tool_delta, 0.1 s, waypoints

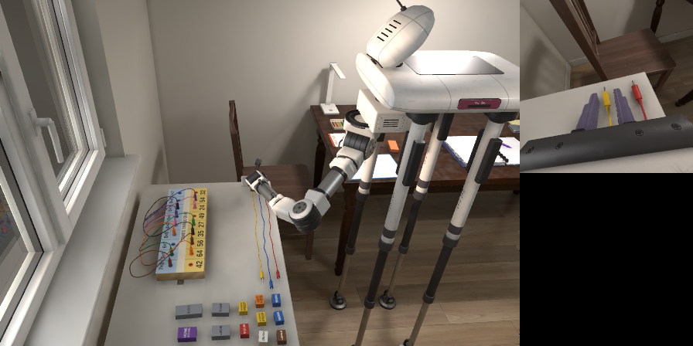R -8 1106 1543, -5 61 79, 100 0 7, 26. Base. Camera 1907, 1 56 83, 100 -2 0

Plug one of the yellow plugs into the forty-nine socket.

R490496518500500500492 B501499500
